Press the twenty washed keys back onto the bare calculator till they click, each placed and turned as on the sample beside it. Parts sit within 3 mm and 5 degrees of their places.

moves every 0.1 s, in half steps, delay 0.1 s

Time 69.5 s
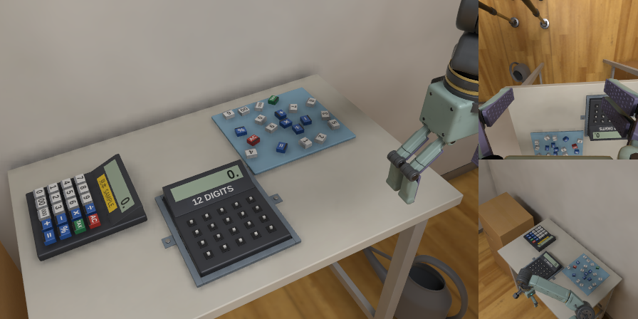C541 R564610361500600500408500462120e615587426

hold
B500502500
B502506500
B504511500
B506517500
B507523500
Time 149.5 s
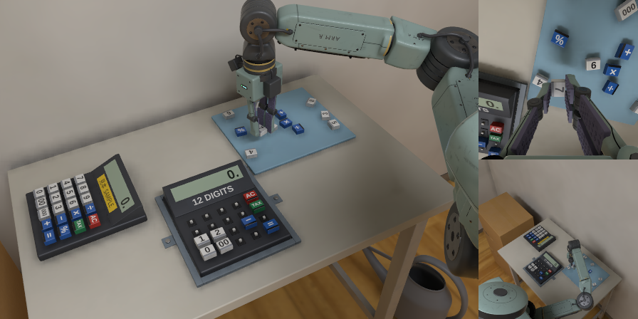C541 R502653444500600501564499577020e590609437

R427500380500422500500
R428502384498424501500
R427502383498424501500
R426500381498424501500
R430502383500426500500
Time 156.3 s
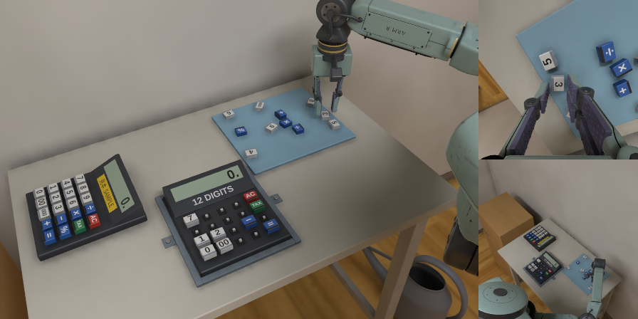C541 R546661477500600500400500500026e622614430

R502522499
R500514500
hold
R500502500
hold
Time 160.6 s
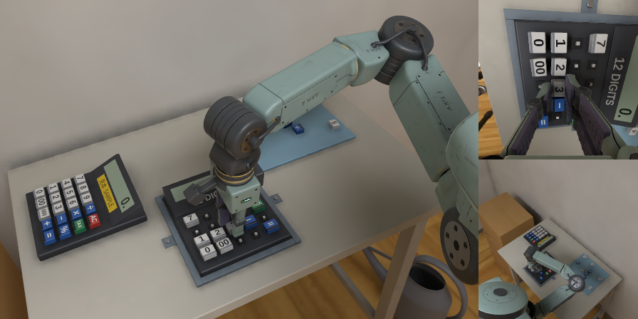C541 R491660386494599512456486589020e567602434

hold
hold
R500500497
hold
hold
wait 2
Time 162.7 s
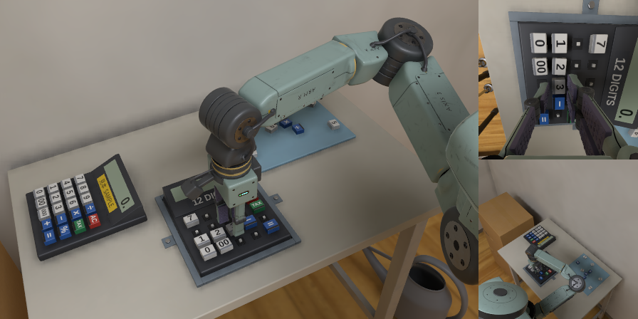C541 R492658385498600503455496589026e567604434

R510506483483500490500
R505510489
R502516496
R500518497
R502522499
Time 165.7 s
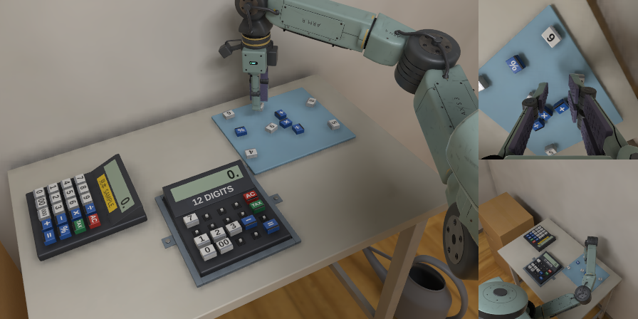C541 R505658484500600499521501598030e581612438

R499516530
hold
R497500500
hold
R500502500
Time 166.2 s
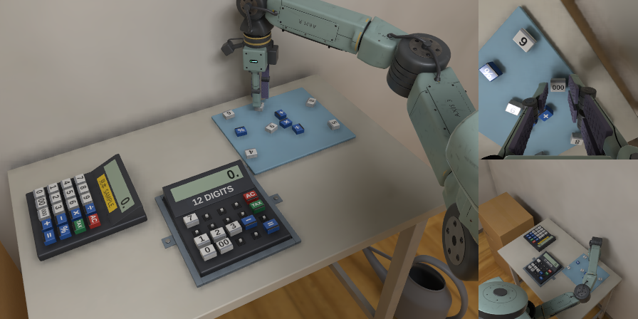C541 R506660488500600500523500597030e579613438

R500510497
R500518497500498500500
R502520499
R500514500
R500508500
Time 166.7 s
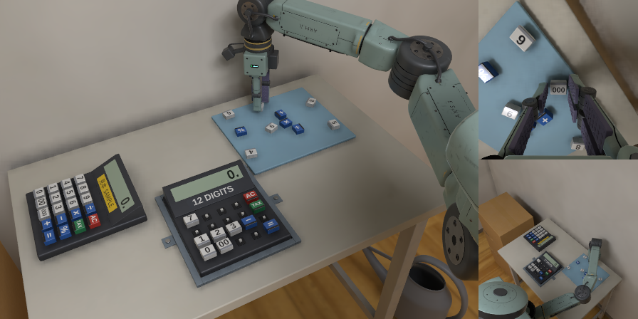C541 R506664488500600500523500597030e581615438

hold
hold
hold
R500500500500500500490
hold
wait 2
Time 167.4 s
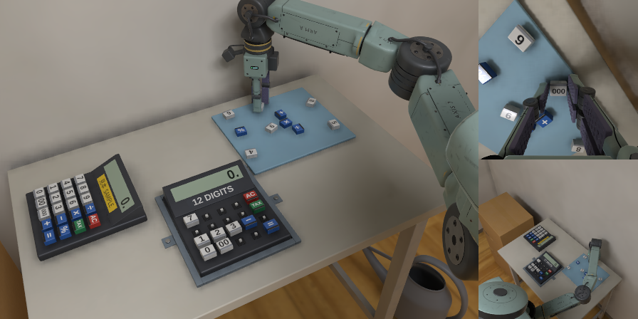C541 R506664488500600500523500597025e581615438

hold
hold
R500490500500500500494
R500474500
R500456486502492499500
R495444462502476499500
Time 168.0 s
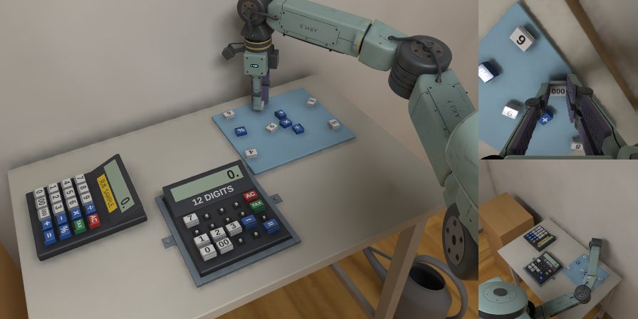C541 R506661488500600500522500597024e580612438

R492452430503458500500
R491474401503440500500
R488496379504428499500
R486502366504420499500
R487500360503416500500
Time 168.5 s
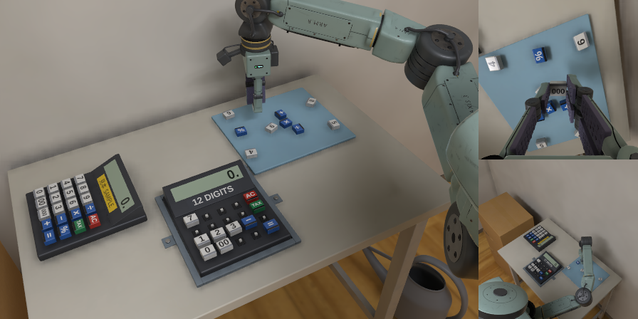C541 R503653465499600505475495597024e590609437

R488498362501416502500e518514502
R485500361502416503500
R485502361501416504500
R487502360501416504500
R486500363501416504500
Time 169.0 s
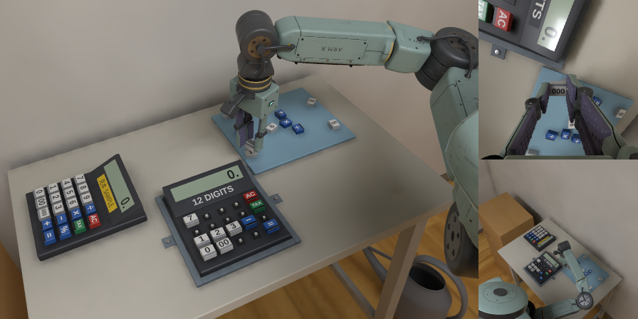C541 R500653426492599506413490548024e592611437

R485502358501414504500
R485504361498416504500
R485504368498418504500
R487506377496424505500
R488510396495436503500
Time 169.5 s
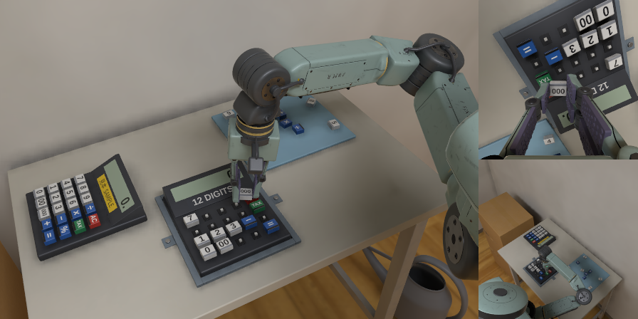C541 R497653395487599499402487483024e580615438

R492518423497454502500
R495524455498472501500
R496526481498488501500
R498520494
hold
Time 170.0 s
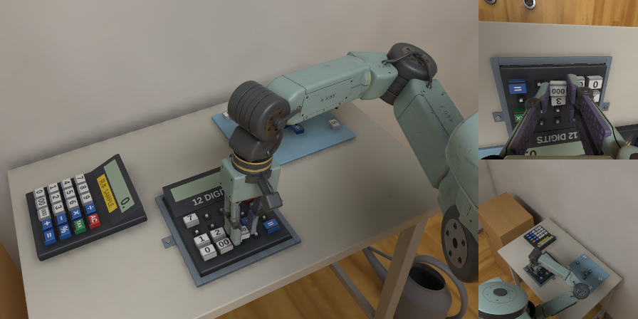C541 R495659381486599493412485456024e573619438

hold
hold
R500504503
R500508503
hold
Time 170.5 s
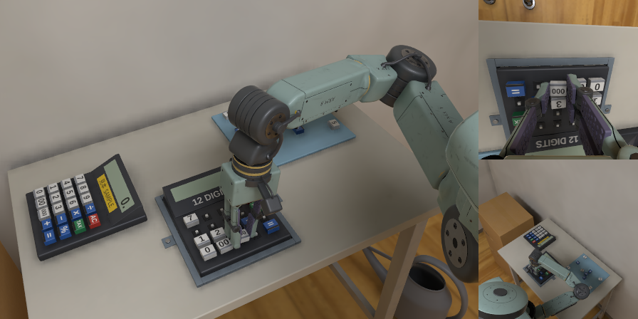C541 R495660381486599493412485456024e574619439

hold
hold
R499500498
Re496508501
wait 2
R500500500
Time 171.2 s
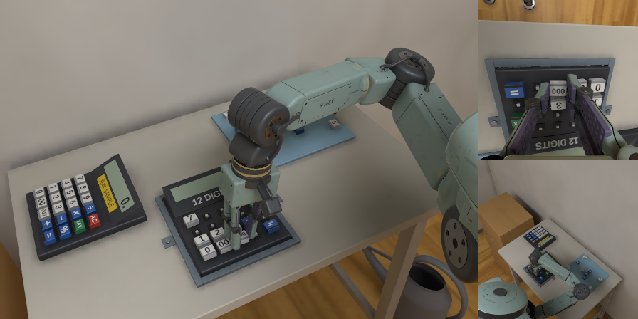C541 R495660381486599493412485456024e573621439

hold
R500500500500500500510
R500500500500500500506
hold
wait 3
R499490498504500492500
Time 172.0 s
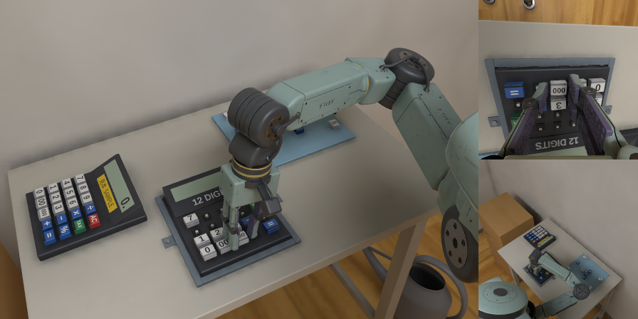C541 R495660381486599493412485456030e573620439

R500482500507500483500
R509486506511500475500
R522498514515500472500e475446486
R520506515511500480500e494448487
R512508506e507462493
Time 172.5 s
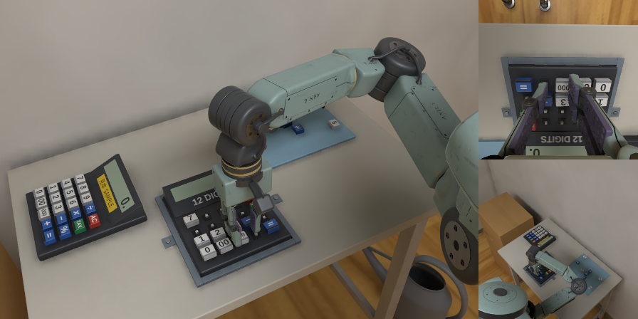C541 R498658382503600502411504456030e567609436

R504514502
R500518500
R501524502
R501528502
hold
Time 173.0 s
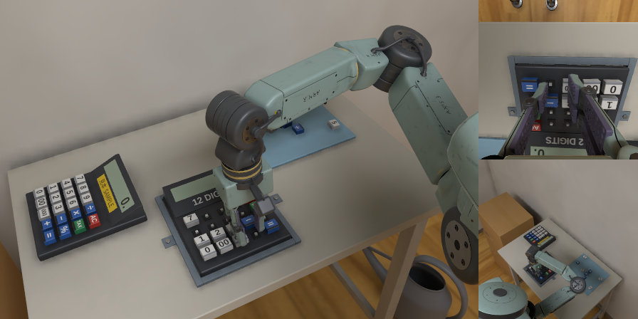C541 R498659383503600502411504455030e568608435

hold
hold
R505504504499500498496
R505486507497502502500
R507474520498518504500
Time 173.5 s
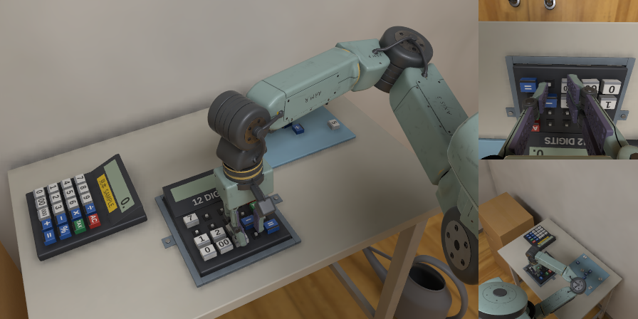C541 R498659383502600501411502455027e570609436

R509468540500538503500
R513480567500562500500
R518494588500580500500
R521500603500594500500
R523500609500598500500
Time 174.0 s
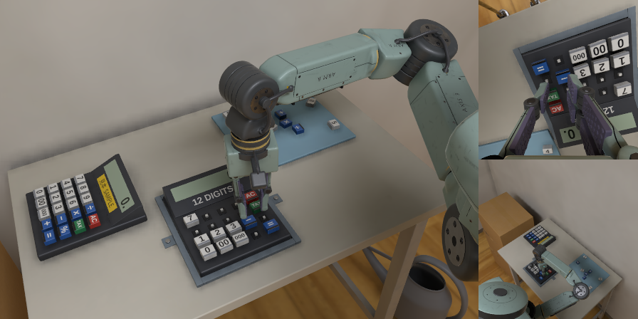C541 R502655401500600500401500511027e585605436

R523500611500600500500
R523500611500602500500
R523500609502602499500
R522500607502600499500
R523500609503600500500
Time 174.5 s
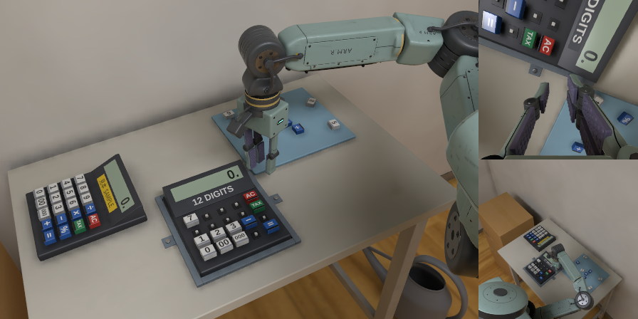C541 R507654426501600500439501580027e598600434

R524500610503600500500
R522498607501598502500
R521498610501600502500e506506501
R521500610502600499500e499522508
R522504604502598499500
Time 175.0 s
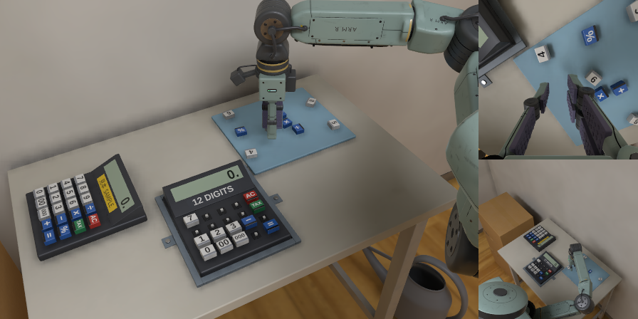C541 R513654455500600500525500597027e601600433

R520516601502594499500
R520526594503586500500
R514532571503566500500
R508526546503544500500
R502514523502522499500
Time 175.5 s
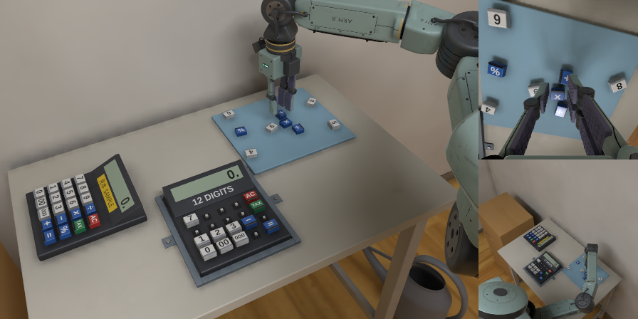C541 R518660478500600500584500553027e597603434

hold
hold
hold
R501502494501502502500
R503506493501506502500
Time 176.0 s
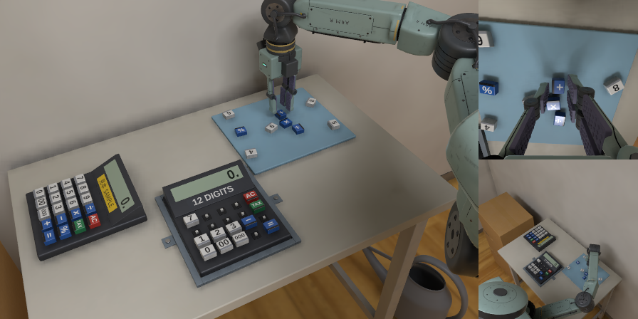C541 R518660479501600500586499550027e597603435

R502508496
R500512497
R500514500
R500516500
hold
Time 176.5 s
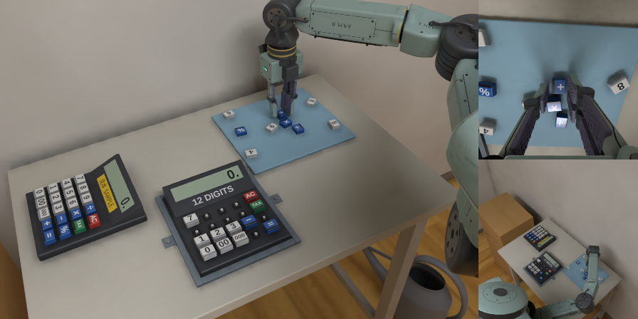C541 R519663479500600501588500548027e598604435

hold
hold
R500500500500500500489
hold
hold
